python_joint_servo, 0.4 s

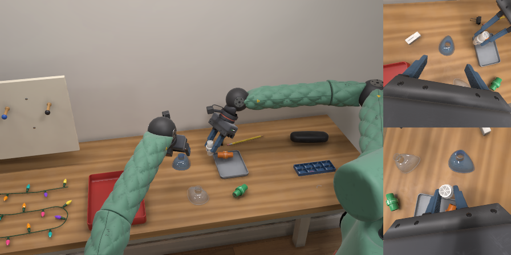R joints -35 96 35 116 -69 59 -33, 663 -474 79, 31 46 -83, 84 -54 1, 30. L joints 89 8 -79 91 -95 65 6, 742 -326 137, 13 -57 -81, -98 -22 0, 92. Torso joints 476. Camera 169 696 1029, 36 -74 -56, -90 -43 -1
right.servo_j([-0.605, 1.670, 0.618, 2.031, -1.207, 1.025, -0.570])
right.gripper.move(0.030)
left.servo_j([1.551, 0.138, -1.384, 1.594, -1.660, 1.129, 0.113])
left.gripper.move(0.092)
torso.move(0.476)

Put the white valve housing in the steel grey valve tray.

right.servo_j([-0.579, 1.405, 0.715, 2.238, -1.466, 1.196, -0.267])
right.gripper.move(0.018)
left.servo_j([1.550, 0.138, -1.384, 1.591, -1.658, 1.129, 0.109])
